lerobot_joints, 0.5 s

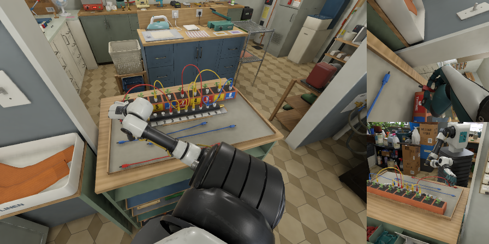R joints 8 32 111 18 -57 -22, 534 -403 131, 41 -42 -81, 87 44 21, 2, tips 18 34 106, 19 57 107, 7 45 63, -10 43 56, -22 42 51. Torso joints 381. Base. Head -62 45. Camera 38 -76 645, 32 -62 -72, -88 -47 2
{"j1.pos": 7.9, "j2.pos": 32.2, "j3.pos": 110.7, "j4.pos": 18.3, "j5.pos": -57.4, "j6.pos": -21.9, "grip.pos": 2, "thumb_x.pos": 17.9, "thumb_y.pos": 33.9, "thumb_z.pos": 106.4, "index_x.pos": 19.4, "index_y.pos": 56.7, "index_z.pos": 107.1, "middle_x.pos": 6.7, "middle_y.pos": 44.7, "middle_z.pos": 62.7, "ring_x.pos": -10.1, "ring_y.pos": 42.5, "ring_z.pos": 56.1, "little_x.pos": -21.9, "little_y.pos": 41.7, "little_z.pos": 51.0, "t1.pos": 380.8, "forward.pos": 0.0, "left.pos": 0.0, "turn_left.pos": 0.0, "pan.pos": -61.8, "tilt.pos": 45.0}

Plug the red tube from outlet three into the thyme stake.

{"j1.pos": 7.7, "j2.pos": 33.8, "j3.pos": 100.3, "j4.pos": 13.2, "j5.pos": -34.4, "j6.pos": -46.6, "grip.pos": 0, "thumb_x.pos": 19.2, "thumb_y.pos": 43.9, "thumb_z.pos": 101.3, "index_x.pos": 20.7, "index_y.pos": 46.7, "index_z.pos": 101.9, "middle_x.pos": 6.8, "middle_y.pos": 44.3, "middle_z.pos": 63.1, "ring_x.pos": -10.2, "ring_y.pos": 42.7, "ring_z.pos": 55.7, "little_x.pos": -21.2, "little_y.pos": 40.9, "little_z.pos": 51.6, "t1.pos": 380.8, "forward.pos": 0.0, "left.pos": 0.0, "turn_left.pos": 0.0, "pan.pos": -61.7, "tilt.pos": 45.0}
